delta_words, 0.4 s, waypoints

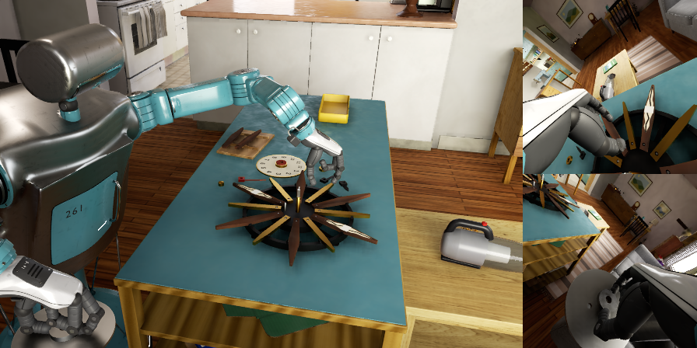R -269 492 444, 0 100 -1, 100 0 -3, 20, tips 17 22 107, 17 69 108, 6 45 62. L 161 525 969, -1 100 0, -98 -1 -21, 24, tips 15 -20 125, 15 -74 125, 7 -44 74. Base. Camera 655, 1 47 88, 100 -1 0

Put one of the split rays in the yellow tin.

R right 1 away 1 tipaway 1 ccw 1 close 15t500512496i502487494m500499501 L right 30 down 43 near 44 ccw 36 tipright 1 close 4t500496499i500505499m500500500 B500500500
